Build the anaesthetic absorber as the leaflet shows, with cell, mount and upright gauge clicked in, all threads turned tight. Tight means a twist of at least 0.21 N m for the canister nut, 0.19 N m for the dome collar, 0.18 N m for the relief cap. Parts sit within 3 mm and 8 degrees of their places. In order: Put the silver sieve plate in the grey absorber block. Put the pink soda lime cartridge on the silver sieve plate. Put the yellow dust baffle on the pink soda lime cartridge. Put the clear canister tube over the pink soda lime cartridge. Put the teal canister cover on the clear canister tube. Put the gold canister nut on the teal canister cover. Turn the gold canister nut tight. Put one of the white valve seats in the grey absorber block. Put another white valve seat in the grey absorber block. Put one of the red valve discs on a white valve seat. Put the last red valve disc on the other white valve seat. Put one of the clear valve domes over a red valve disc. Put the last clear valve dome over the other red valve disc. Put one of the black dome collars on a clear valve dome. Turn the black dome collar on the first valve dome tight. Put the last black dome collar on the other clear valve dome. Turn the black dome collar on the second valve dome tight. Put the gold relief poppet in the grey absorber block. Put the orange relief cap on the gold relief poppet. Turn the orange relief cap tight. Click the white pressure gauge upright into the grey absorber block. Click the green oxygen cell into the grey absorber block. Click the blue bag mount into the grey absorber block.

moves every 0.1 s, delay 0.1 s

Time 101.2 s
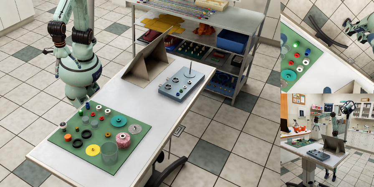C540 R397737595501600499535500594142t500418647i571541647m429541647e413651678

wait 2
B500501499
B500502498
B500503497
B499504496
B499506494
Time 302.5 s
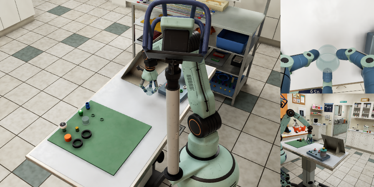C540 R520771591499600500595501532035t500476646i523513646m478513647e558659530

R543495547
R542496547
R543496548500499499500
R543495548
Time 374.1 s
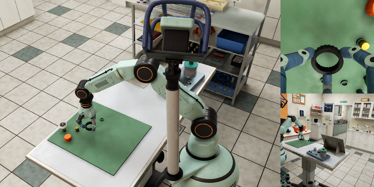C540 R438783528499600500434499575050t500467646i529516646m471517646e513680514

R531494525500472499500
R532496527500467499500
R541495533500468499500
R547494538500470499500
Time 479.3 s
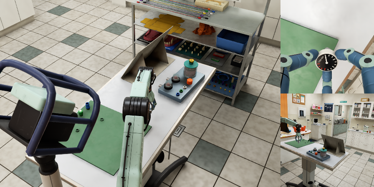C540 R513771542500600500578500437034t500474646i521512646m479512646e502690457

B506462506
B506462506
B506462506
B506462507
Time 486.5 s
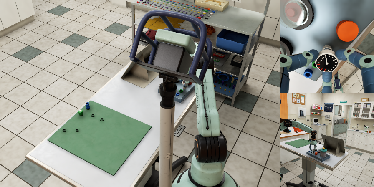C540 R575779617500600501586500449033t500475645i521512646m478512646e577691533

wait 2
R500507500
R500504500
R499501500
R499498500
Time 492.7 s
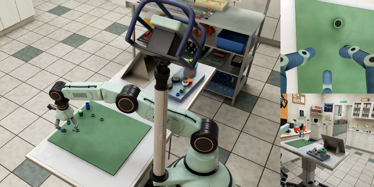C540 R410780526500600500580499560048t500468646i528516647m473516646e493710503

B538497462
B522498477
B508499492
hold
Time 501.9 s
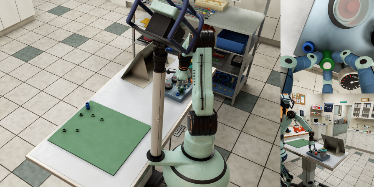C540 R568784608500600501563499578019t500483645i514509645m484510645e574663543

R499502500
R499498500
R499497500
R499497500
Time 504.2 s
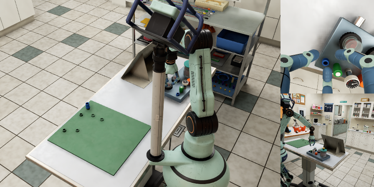C540 R544770603501600501562499578033t500475646i521512646m479512646e569659534

R437505485500499501500
R438505485
R437504486
R437505486
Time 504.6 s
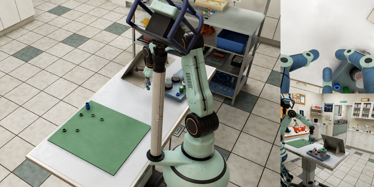C540 R517772596501600500562499579033t500475646i521512646m479513647e559661535

R436505485500499501500
R436505485
R437504486
R438504486
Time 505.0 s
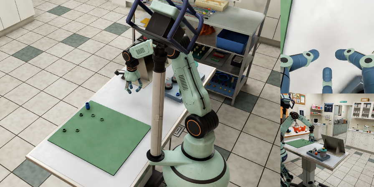C540 R489773590501600500561499579033t500475646i521512646m479513647e546666537

R437505486
R437505485500499501500
R436505485
R437504486
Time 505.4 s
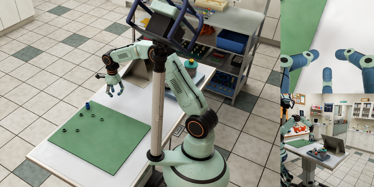C540 R462775583501600500560499580033t500475646i521512646m479513647e530676538

R437505486
R441505487
R445504488500499501500
R458503491
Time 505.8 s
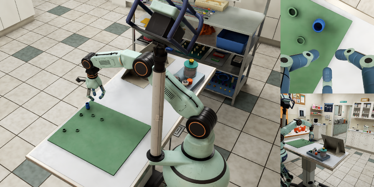C540 R436777577501600500560500580033t500475646i521512646m479513647e512692537

R471503493
R485501497
hold
hold
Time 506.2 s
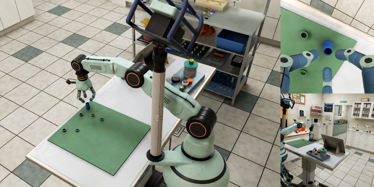C540 R425777575500600500559500580033t500475646i521512646m479513647e502706536

hold
R500500500
R500502500
R500509500
R501517501
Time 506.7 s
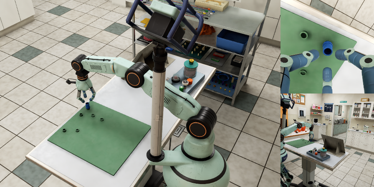C540 R425778575500600500559500580033t500475646i521512646m479513647e502706536

R501522501
R500522501
R500518500
R500512500
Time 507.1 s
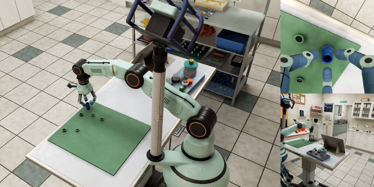C540 R425786575500600500559500580033t500475646i521512646m479513647e502708537

R500507500
hold
hold
hold
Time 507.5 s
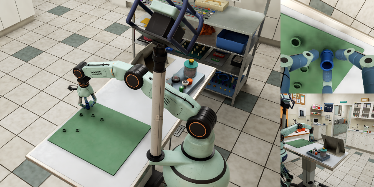C540 R425790575500600500559500580033t500475646i521512646m479513647e501709537

Rt500504501i496498501m505497500
hold
Rt500505500i496498500m505497500
Rt500506500i495497500m505497500
Rt500506500i495497500m505497500
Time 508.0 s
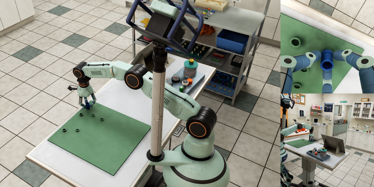C540 R425790575500600500559500580024t500480647i518510647m483510647e501709537

Rt500505500i495497500m505497500
Rt500503499i496497498m505497498
Rt500510495i488493493m513493493
Rt500516491i480489487m520488486
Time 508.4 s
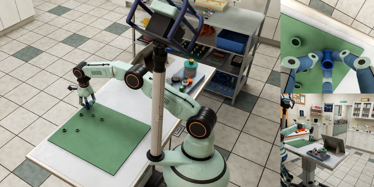C540 R425789575500600500559500580018t500483647i515508647m486508648e501709537

Rt500518490i478488485m522487485
R500494500t500517491m521487486
R500484500i479488486
R506477501
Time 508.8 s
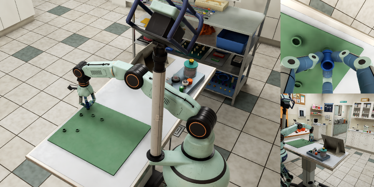C540 R425788575500600500559500580015t500485646i514508646m487508647e502709537

R516477502i479489487
R531480505
R545486508
R556491511
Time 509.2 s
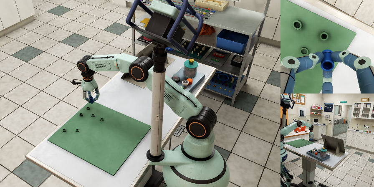C540 R434779577500600500559500580015t500485646i514508646m487508647e508698537

R559496511
R560498511500499499500
R560499510
R560500511
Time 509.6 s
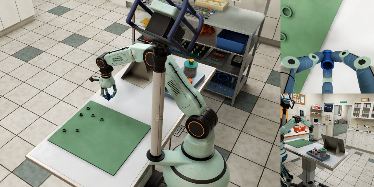C540 R460777581499600501559500581015t500485646i514508646m487508647e524679538

R559500511
R559499511
R560499510499499499500
R559500510
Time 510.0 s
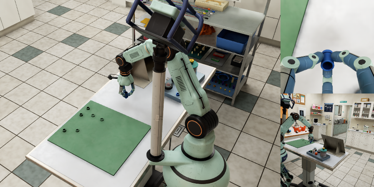C540 R486777586499600500559500581015t500485646i514508646m487508647e540669537

R559500511
R560499511
R560499511
R559500511
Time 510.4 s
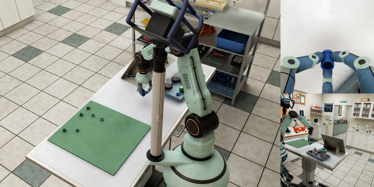C540 R512777591499600500558500581015t500485646i514508646m487508647e553663536

R560500511500499499500
R559499511m520486486
R559499511
R557500510
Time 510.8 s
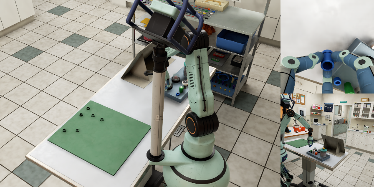C540 R538777595499600500557500582015t500485646i514508646m487508647e564659534

R552500510
R544500509
R532500507500499499500
R519500504
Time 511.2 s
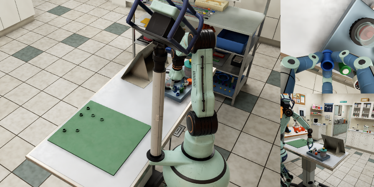C540 R559777599499600500557500582015t500484646i514508646m487508647e572658534

R508500502
hold
hold
hold
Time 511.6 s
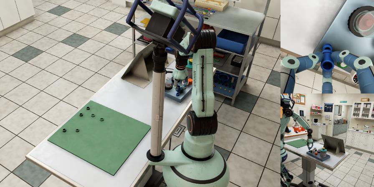C540 R562777600500600500557500582015t500484646i514508646m487508647e573658534

hold
R500501500
R499503500
R499505501
R500505501
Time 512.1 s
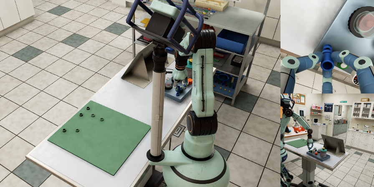C540 R562778600500600500557500582015t500484646i514508646m487508647e573658534

R500505500
R500505499
R500505500
R500505500
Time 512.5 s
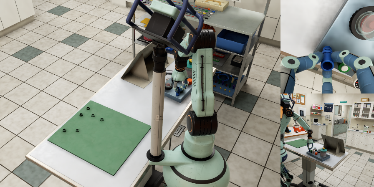C540 R562780600500600500557500582015t500484646i514508646m487508647e573659536

R500505500
R500506500
R499506501
R499505500
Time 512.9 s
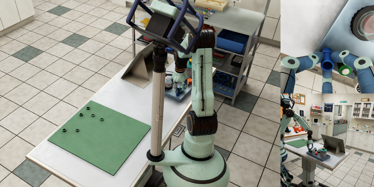C540 R562782600500600500557500582015t500485646i514508646m487508647e573660537

R499504500
hold
R500500500
hold
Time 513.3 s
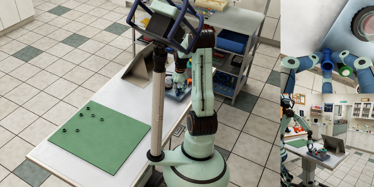C540 R562782600500600500557500582015t500485646i513508646m486508646e573660538

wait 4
R499503501
R499505501
R499507500
R499508500
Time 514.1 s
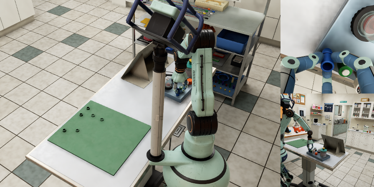C540 R562783600500600500557500582015t500485646i513508646m486508646e573660538

R499508500
R499508500i480488487m522488486
hold
hold
R499504501
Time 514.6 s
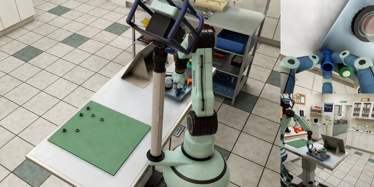C540 R562783600500600500557499582015t500485646i513509645m486508646e573660538

R499501501
R499498501
R499496501
R499496501
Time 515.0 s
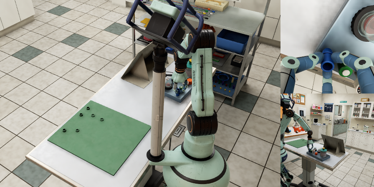C540 R562783600500600500557500582015t500485646i513509646m486508646e573660538

hold
hold
R500500500
hold
hold
hold
R500500500
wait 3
R500498500t500511494i485491491m516491491
R499496501t500503499i495497498m505497498
Rt500499500i501501500m499501500
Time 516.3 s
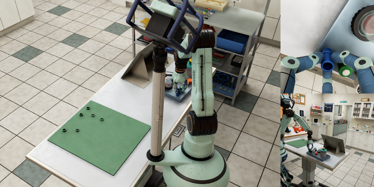C540 R562783600500600500557500582016t500485646i513509646m486508646e573660537

R499495500500499500500t500497500i503502500m497502500
R500486500500500500500t500495499i505503499m496503499
R500475499t500491499i508504500m493504499
R501462497t500493500
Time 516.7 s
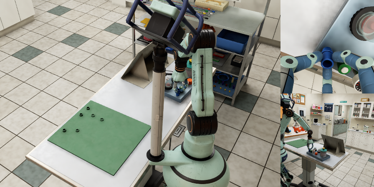C540 R562779600500600500556500583023t500481646i516510646m483510647e573659536

R501452493i504501501m496502501
R502453483
R504459474
R504471474m501500500
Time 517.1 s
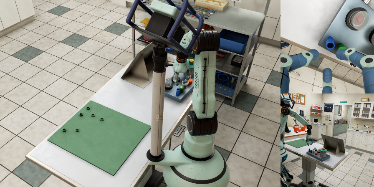C540 R563761597500600501557499582036t500474646i522513647m477513647e575653522

R503482479
R501492489
hold
hold
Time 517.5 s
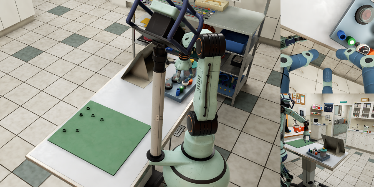C540 R564752588500600501557499582036t500474646i522513647m477514647e577650511

hold
hold
hold
hold
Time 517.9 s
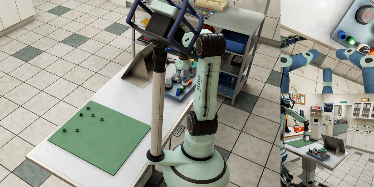C540 R564752588500600500557500582036t500474646i522513647m477514647e577650511

hold
hold
hold
hold
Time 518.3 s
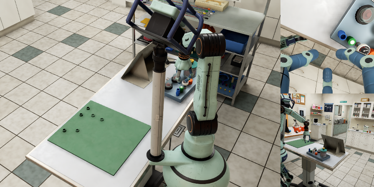C540 R564752588500600500557500582036t500474646i522513647m477514647e577650511

hold
hold
hold
hold
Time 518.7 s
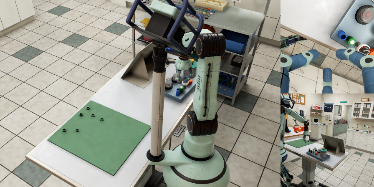C540 R564752588500600500557500582036t500474646i522513647m477514647e577650511

done
